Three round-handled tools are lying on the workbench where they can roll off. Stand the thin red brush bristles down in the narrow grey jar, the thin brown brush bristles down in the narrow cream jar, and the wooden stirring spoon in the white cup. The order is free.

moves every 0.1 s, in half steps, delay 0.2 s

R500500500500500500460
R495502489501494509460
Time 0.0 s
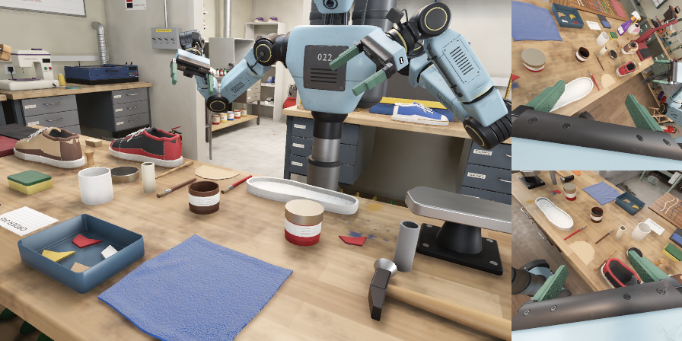C520 R451532527514565425413472459110e462551616 L551516456419558501473460588110e645539454

R486502471499488522460
R482508445500478538460
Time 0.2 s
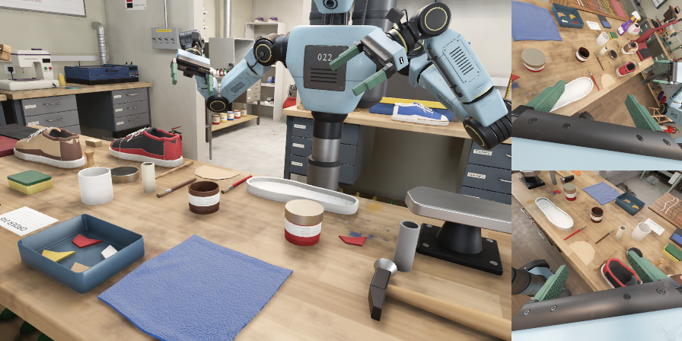C520 R451532526514565426415470458093e461550616 L551516456419558501473460588110e645539454

R486516421501468554460
R493524410502462560466
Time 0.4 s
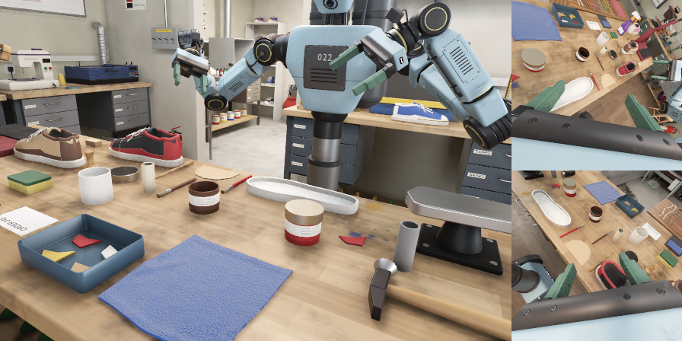C520 R449534518509568427427455448057e457546614 L551516456419559501473460588110e645539454

R500530410504460563500e442436463
R506536416506458562500e455466443
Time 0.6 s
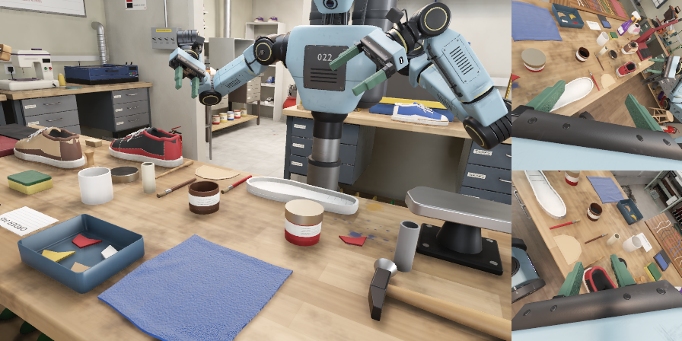C520 R448536510505570429443444440035e450539611 L551516456419559501473460588110e645539454

R511540420508458561500e469492428
R517544426509456560500e480508423
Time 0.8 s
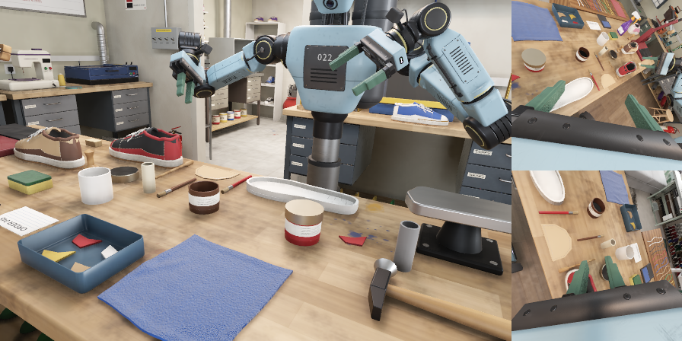C520 R449541499498573432474434430030e445535605 L551516456419559501473460588110e645539454

R522550434511456559500e488512425
R522556441515456557500e494516430
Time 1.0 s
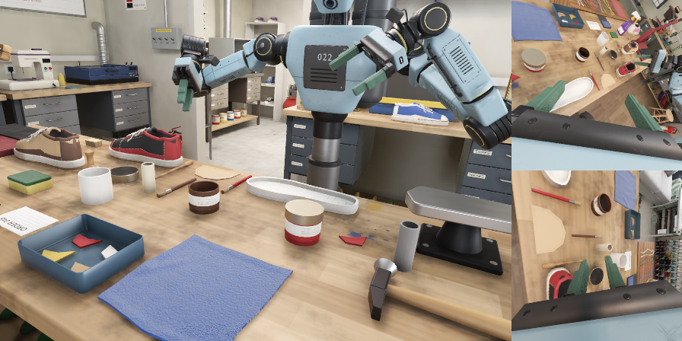C520 R451546491493575434502434425030e443535596 L551516456419559501473460588110e645539454

R521560447517454558500e500522436
R517564452519454557500e507524439
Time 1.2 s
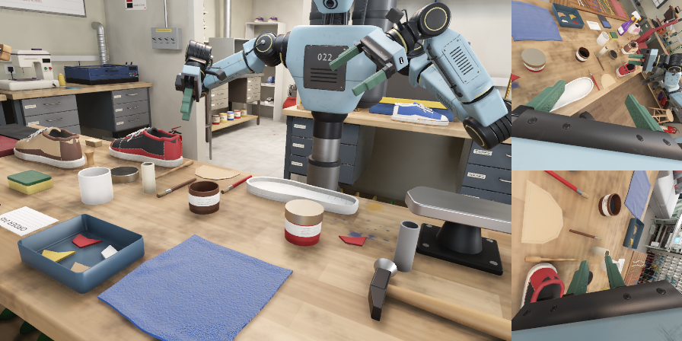C520 R453551486488576436522439424030e442537588 L551516456419559501473460588110e645539454

R511568458520454554500e510522449
R507574462521452553500
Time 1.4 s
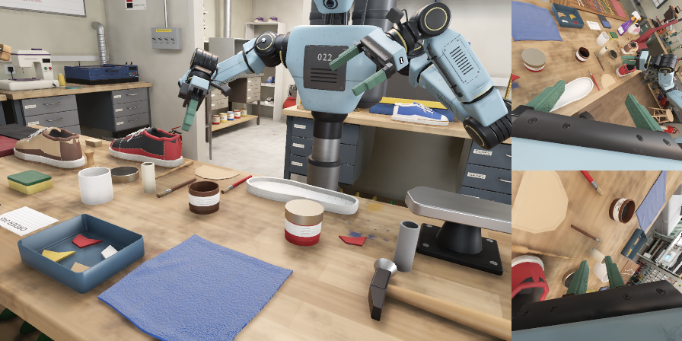C520 R455558481482578439547453426030e442539582 L551516456419559501473460588110e645539454

R503578467526452552500
R500572474523460544500
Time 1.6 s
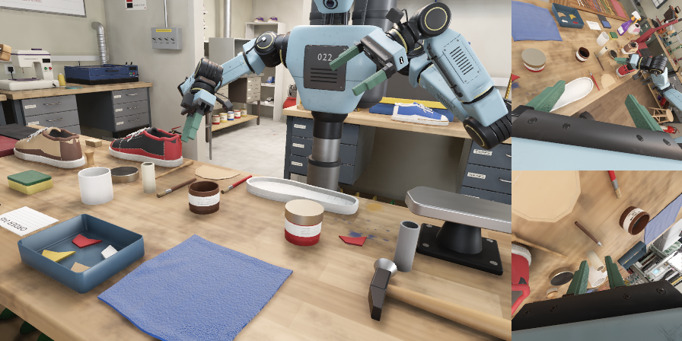C520 R456569476476579443573476436030e444541577 L551516456419559501473460588110e645539454

R498562482517470532500
R499548491510482520500
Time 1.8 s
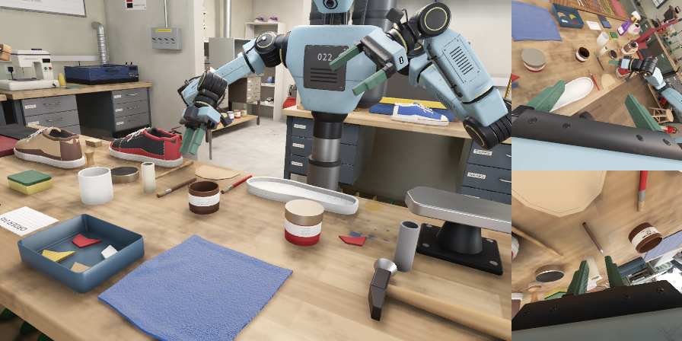C520 R455576473471579446584494446030e445543573 L551516456419559501473460588110e645539454

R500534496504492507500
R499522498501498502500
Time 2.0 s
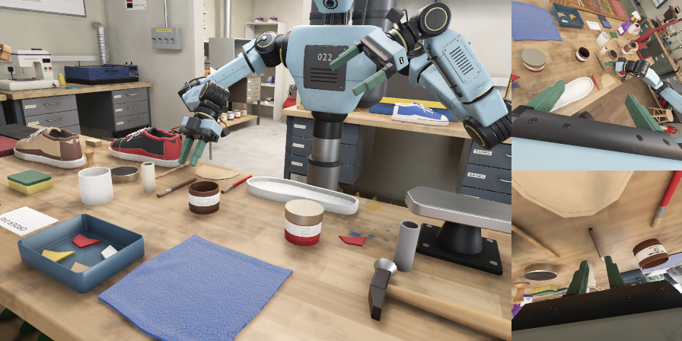C520 R455580472470579447587499450030e445544571 L551516456419559501473460588110e645539454

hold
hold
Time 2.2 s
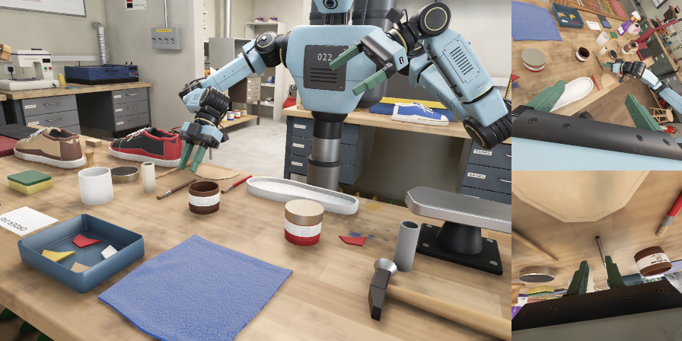C520 R455583472470579447587501451030e446545571 L551516456419558501473460588110e645539454

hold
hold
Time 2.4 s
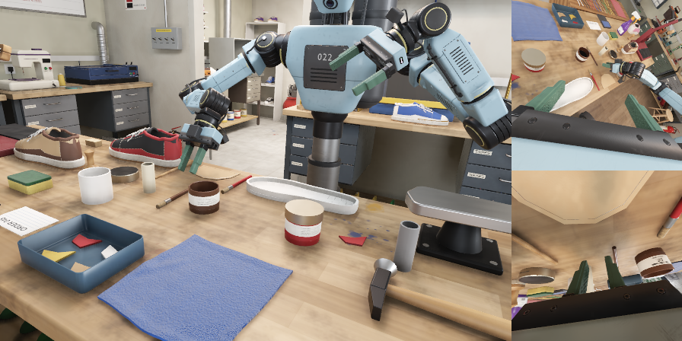C520 R455583472470579447587500451030e446545571 L551516456419558501473460588110e645539454

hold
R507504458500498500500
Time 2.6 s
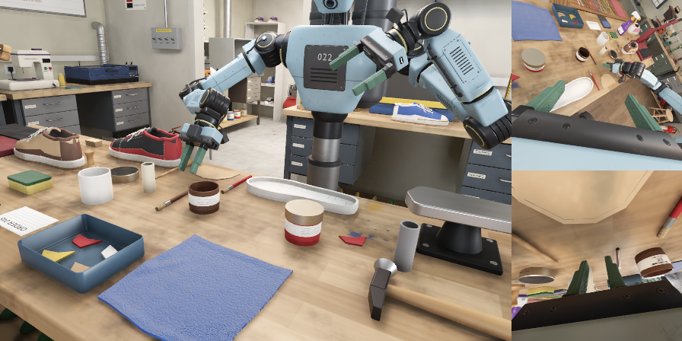C520 R455583472470579447587500451030e446545571 L551516456419558501473460588110e645539454

R513506419502494499500
R516508409501492497500
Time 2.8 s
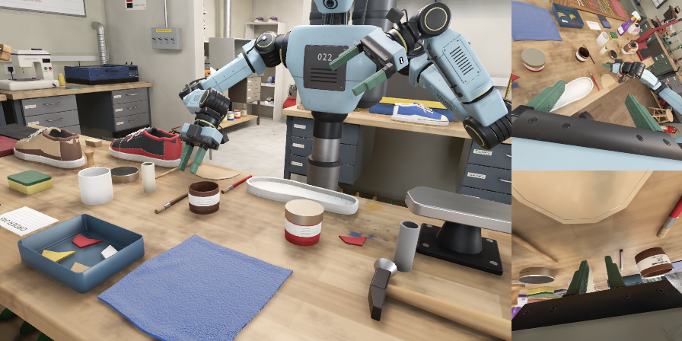C520 R456583469470579447587500451030e447545568 L551516457419558501473460588110e645539454

R513506423499492498500
R507502455500494500500
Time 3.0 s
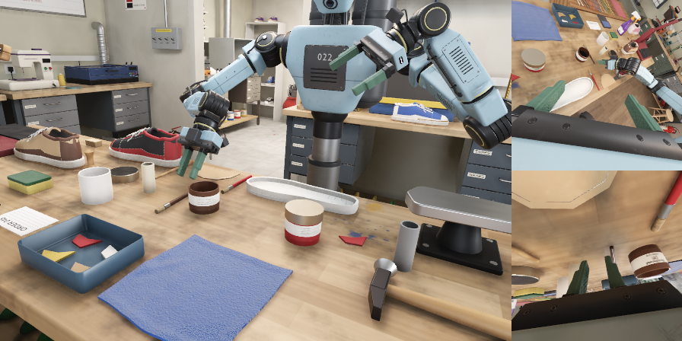C520 R458584456473580446589500455030e449546559 L551516456419559501473460588110e645539454

hold
hold
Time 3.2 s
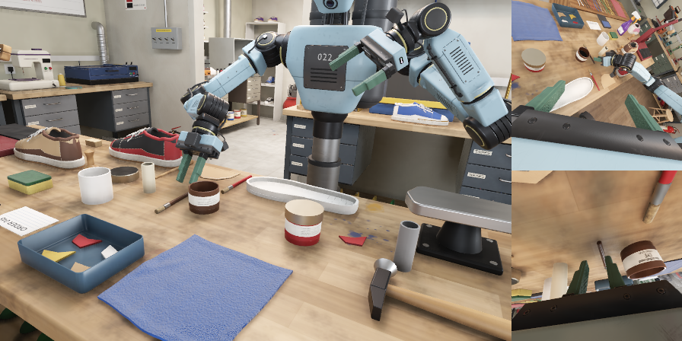C520 R458584453474580446590500456030e451546554 L551516456419558501473460588110e645539454

hold
hold
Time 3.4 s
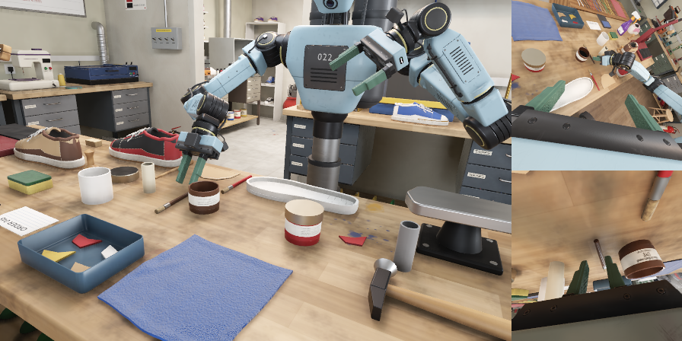C520 R458584453474580446590500456030e451546554 L551516456419558501473460588110e645539454

R500502500
R501506497
R501508494498500501500
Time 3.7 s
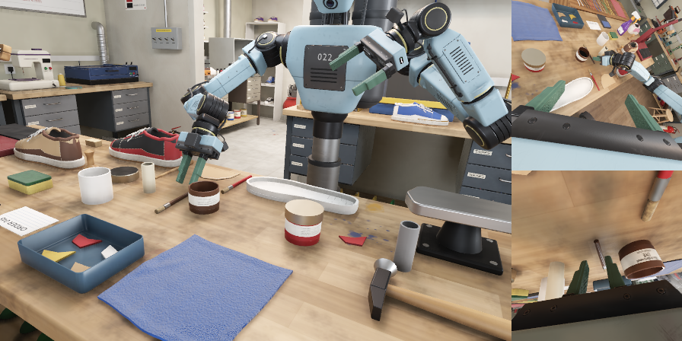C520 R458584453474580446590500456030e451546554 L551516456419558501473460588110e645539454

R500508493
R500508493
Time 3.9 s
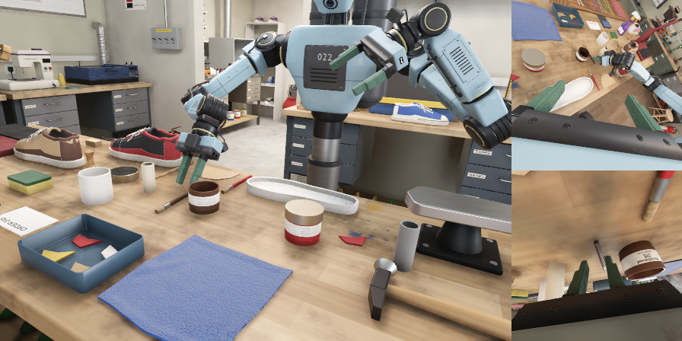C520 R458585452474579445590500456030e452547554 L551516456419559501473460588110e645539454

R501510494
R501510497e507510500
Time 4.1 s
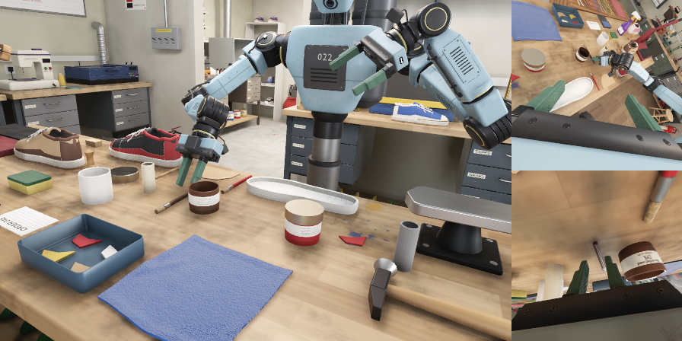C520 R458586451473579445590500456030e452547553 L551516456419559501473460588110e645539454

R500510500
R500510500
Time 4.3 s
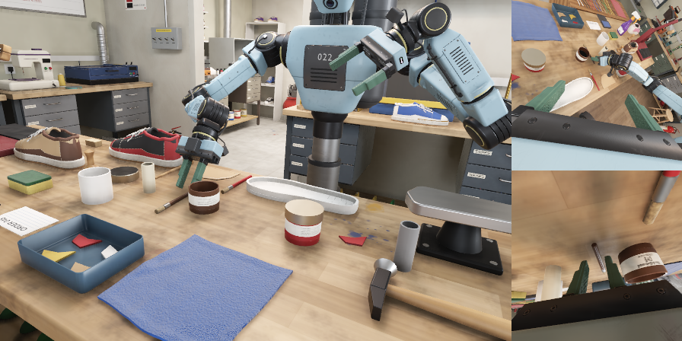C520 R458587451473579445590500456030e453548553 L551516456419558501473460588110e645539454

R500510500
R500510500
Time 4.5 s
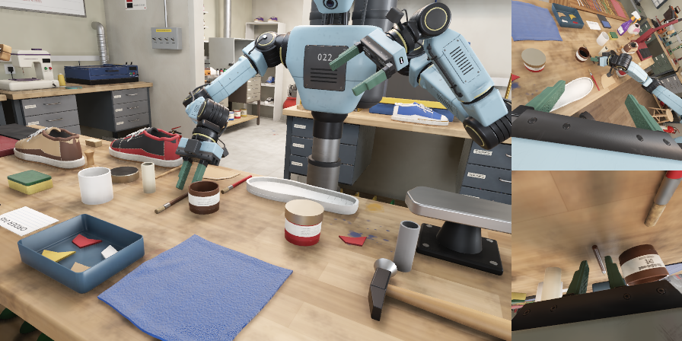C520 R458589451473579445590500456030e453549553 L551516456419558501473460588110e645539454

R500508500
R500506500
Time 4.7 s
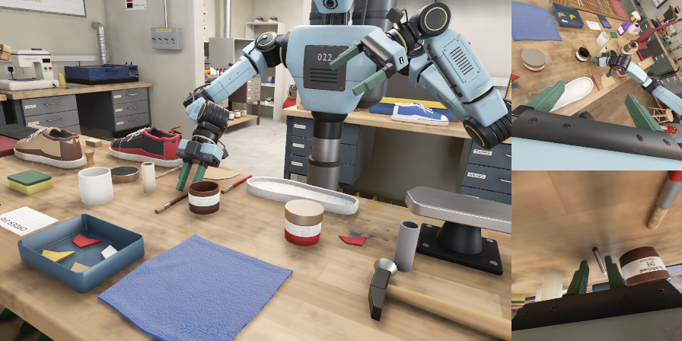C520 R458589451473579445590500456030e453549554 L551516456419558501473460588110e645539454

R500506500
R500508500
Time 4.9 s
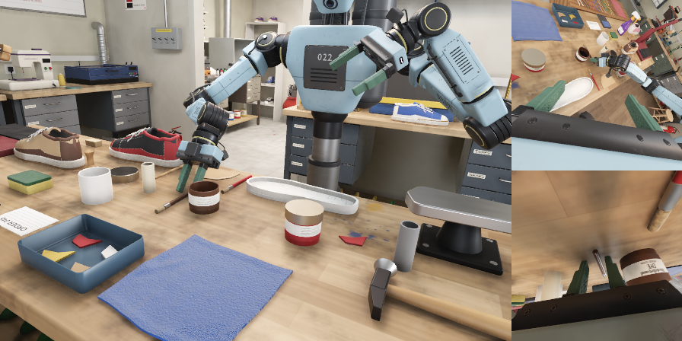C520 R458590451473579445590500456030e453549554 L551516456419558501473460588110e645539454

R500500500
hold
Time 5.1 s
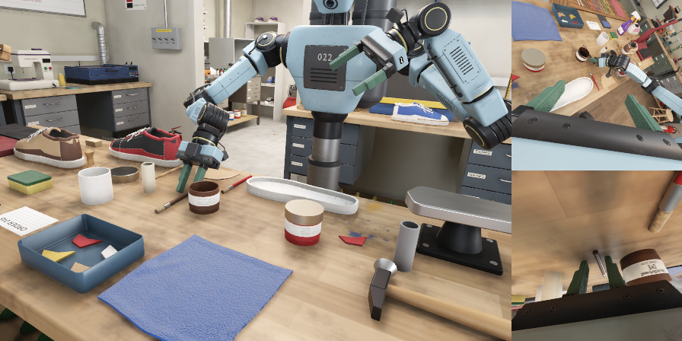C520 R458590451473579445590500456030e453549554 L551516456419558501473460588110e645539454

hold
hold
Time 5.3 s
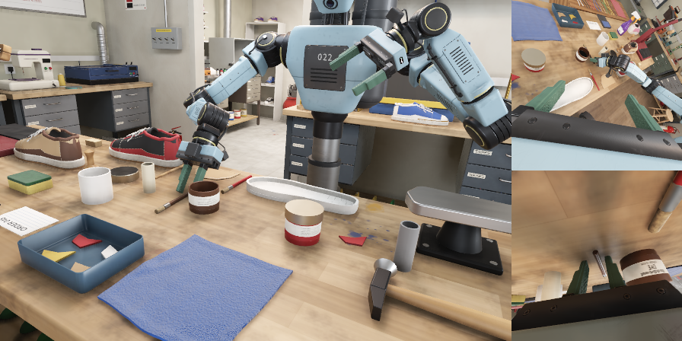C520 R458590451473579445590500456030e453549554 L551516456419558501473460588110e645539454

hold
hold
R500500500500500500470
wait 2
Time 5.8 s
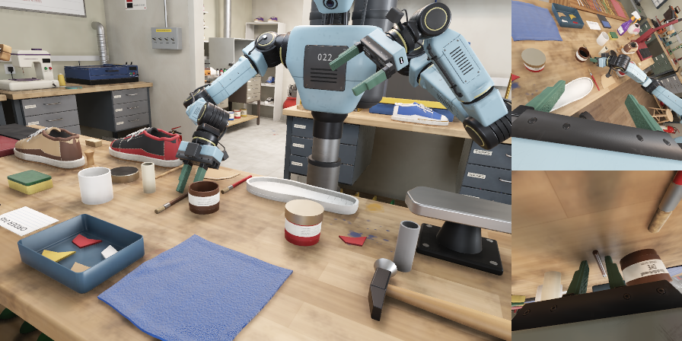C520 R458590451473579445590500456030e453549554 L551516456419558501473460588110e645539454

hold
hold
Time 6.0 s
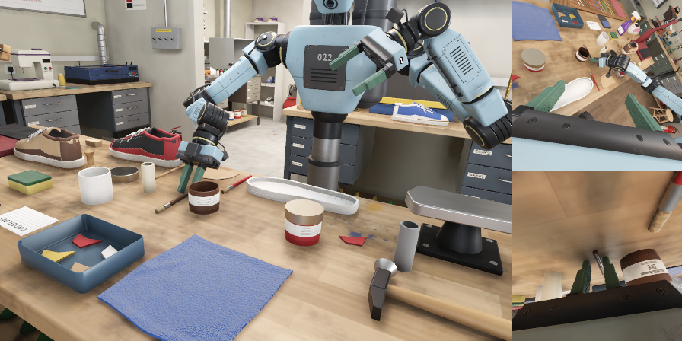C520 R458590451473579445590500456009e453549554 L551516456419558501473460588110e645539454

R500494500
R500484500
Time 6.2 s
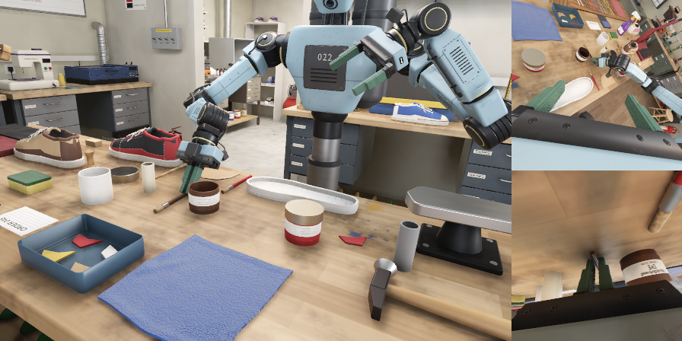C520 R458590451473579445590500456008e453549554 L551516456419558501473460588110e645539454

R500468500
R500456500
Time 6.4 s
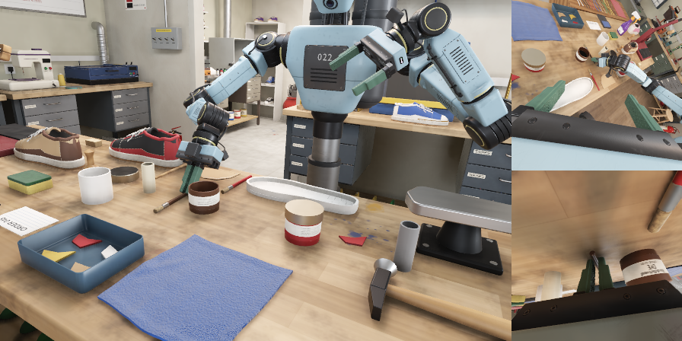C520 R458589451473579445590500456008e453549553 L551516456419558501473460588110e645539454

R500450500
R500450500
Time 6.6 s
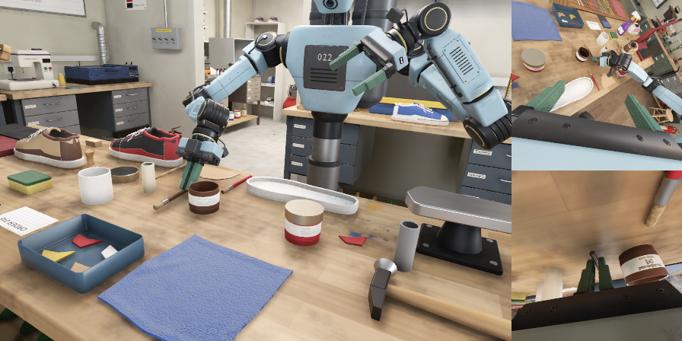C520 R459585451473579445590500456008e452547553 L551516456419558501473460588110e645539454

R500464500
hold
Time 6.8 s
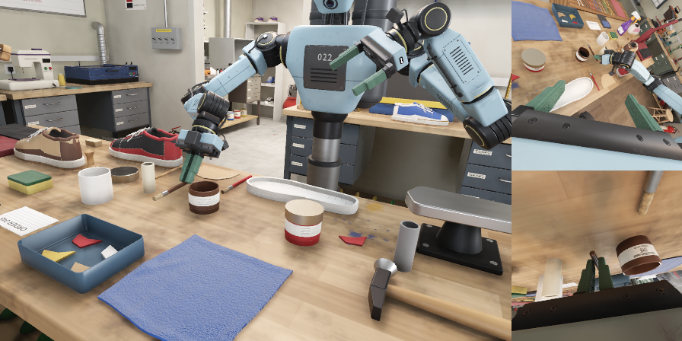C520 R459578451473579445590500456008e451545552 L551516456419558501473460588110e645539454

R500498500
hold
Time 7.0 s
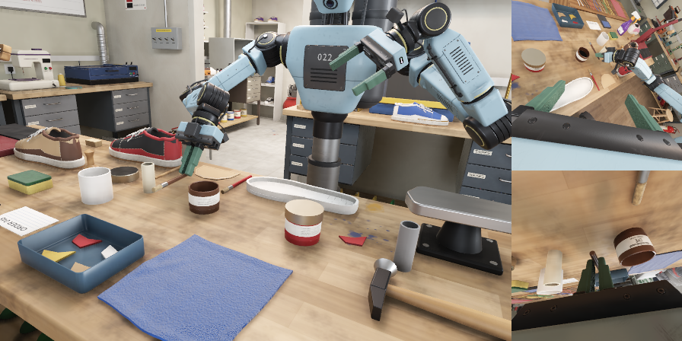C520 R458576451473579445590500456008e450544552 L551516456419558501473460588110e645539454

hold
R500492500496508493500
R497480499489520483500
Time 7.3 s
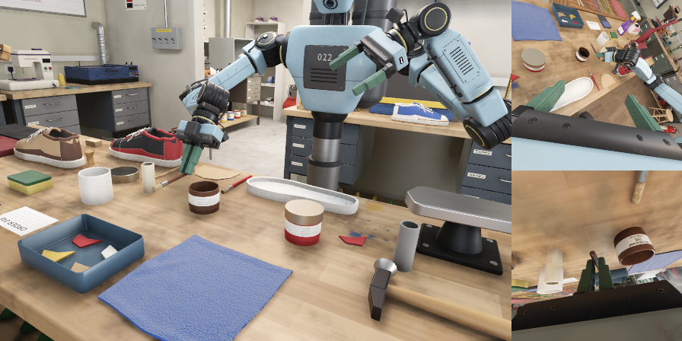C520 R458576451473579445590499456008e450544552 L551516456419558501473460588110e645539454

R497462499482534471500
R497446502478546462500e509514504
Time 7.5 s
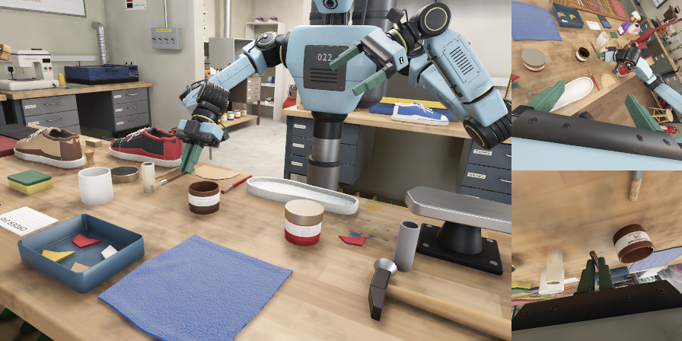C520 R458573451475578443584489447008e450544552 L551516456419558501473460588110e645539454

R496438500474550455500e512516500
R493438500475552452500e511514498
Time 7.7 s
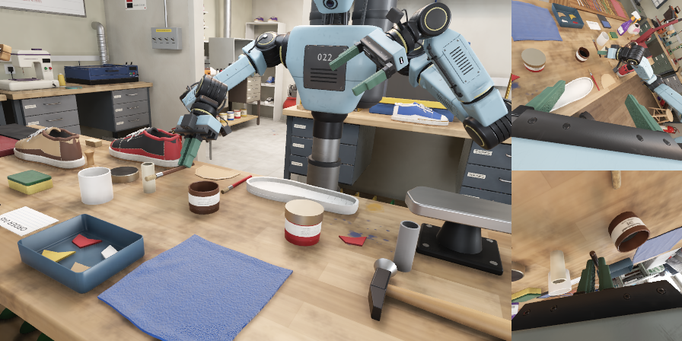C520 R458566451476577441570471434008e451546553 L551516456419558501473460588110e645539454

R489438502476552451500e511512495
R489436502476550451500e512510493
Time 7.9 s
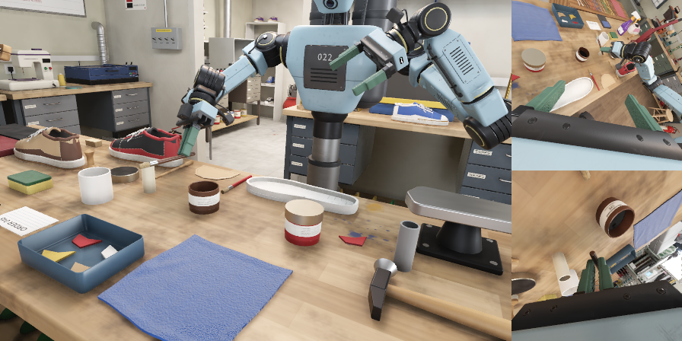C520 R457560451479575438549453426008e452547553 L551516456419558501473460588110e645539454

R488438503476550451500e512510490
R486440504478550450500e514510484
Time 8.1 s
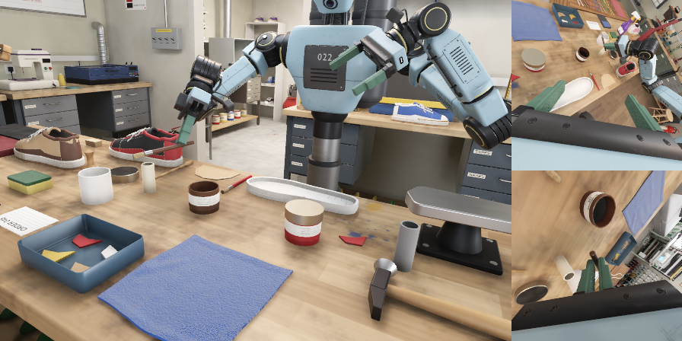C520 R456553452481574435524439424008e454548552 L551516456419558501473460588110e645539454

R482438504479550447500e514508482
R480440506480548446500e515504479
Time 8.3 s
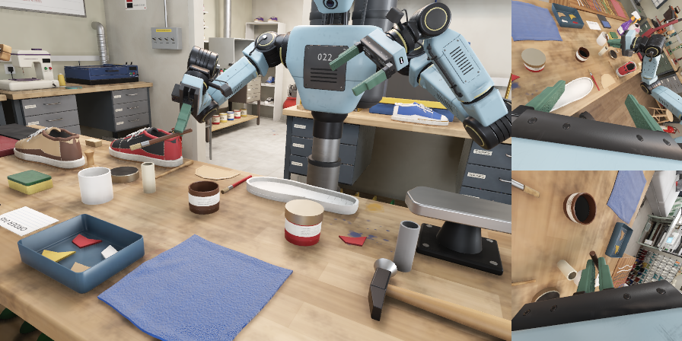C520 R454546452482572433496431428008e455549550 L551516456419558501473460588110e645539454

R475442506480546446500e515504479
R472444508479546445500e510498482
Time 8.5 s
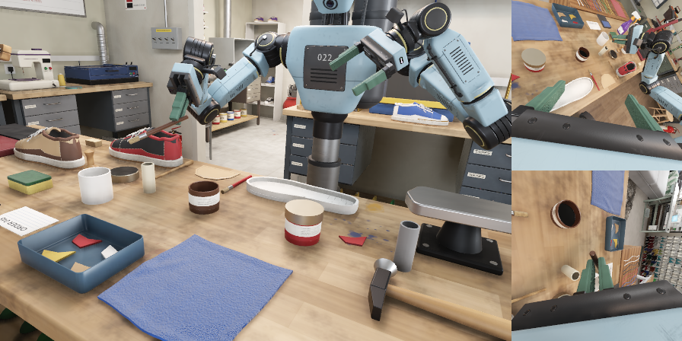C520 R452541453484571431476429433008e457550548 L551516456419559501473460588110e645539454

R466448510482546445500e495488492
R460452511484546444500e495488492
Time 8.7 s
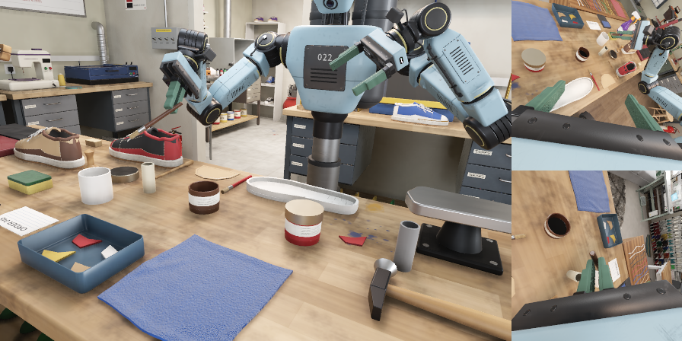C520 R449535454487568428450433445008e458550546 L551516456419558501473460588110e645539454

R455466514483544442500e505500490
R450484515484542441500e514510491
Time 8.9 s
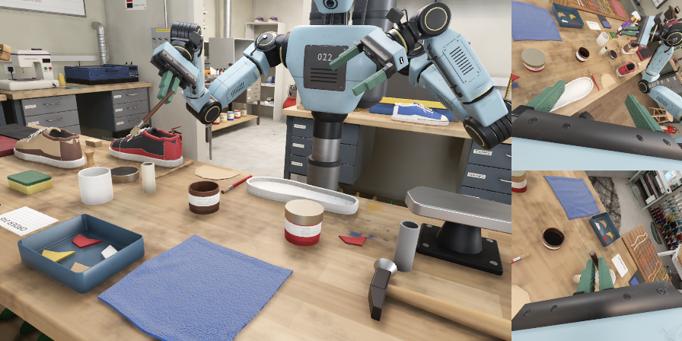C520 R443528455489566425423447464008e457548545 L551516456419558501473460588110e645539454

R453510515486542440500
R463534512486542440500
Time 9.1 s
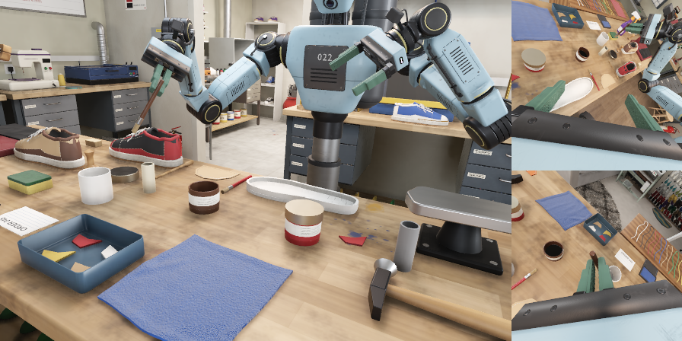C520 R439527456491564424412460476008e459549544 L551516456419558501473460588110e645539454

R475544506488536451500
R485544502492526460500
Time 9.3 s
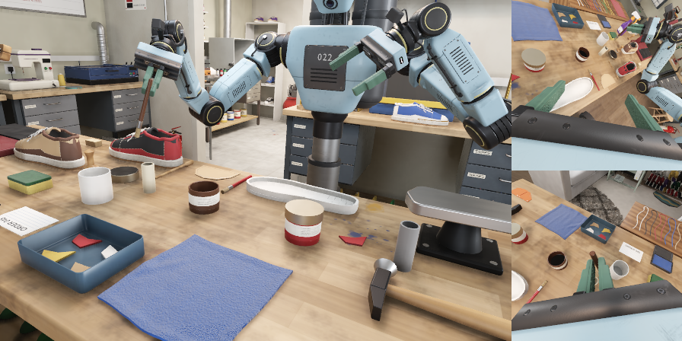C520 R435530458493562422402481493008e461553544 L551516456419558501473460588110e645539454

R494534501495516477500e524522501
R497524502e515514502
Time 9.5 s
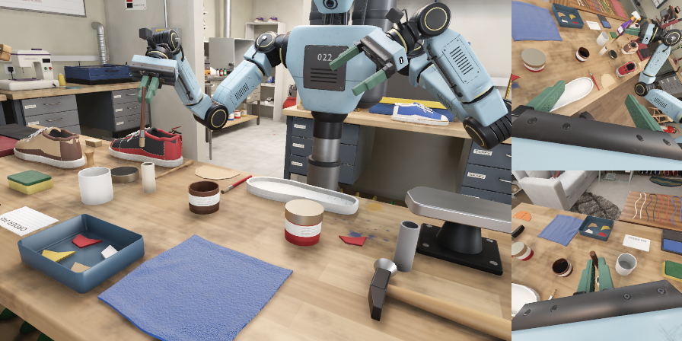C520 R433536458495560420400499505008e465556545 L551516456419558501473460588110e645539454

R498512501
hold
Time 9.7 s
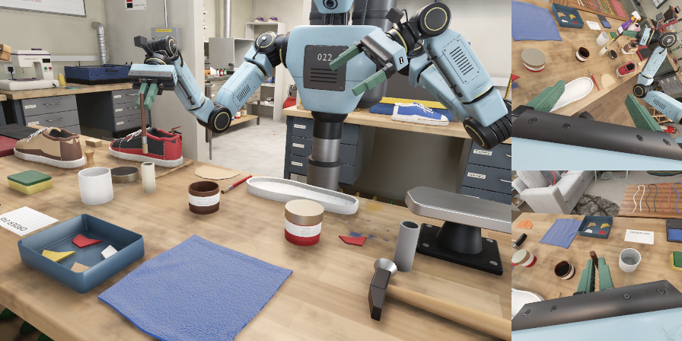C520 R433538458495559420400500507008e467558545 L551516456419559501473460588110e645539454

R500502500
hold
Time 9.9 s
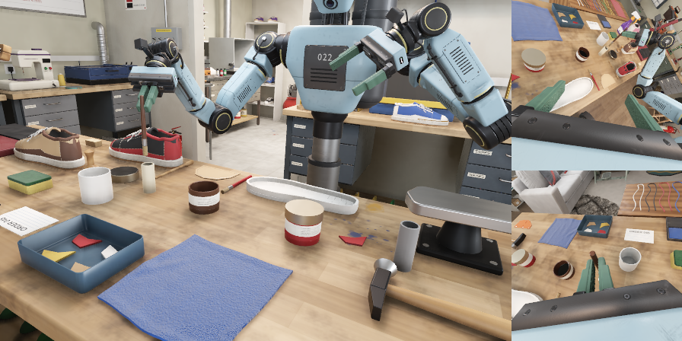C520 R433539458494559420400500507008e467558546 L551516456419558501473460588110e645539454

hold
R501502497
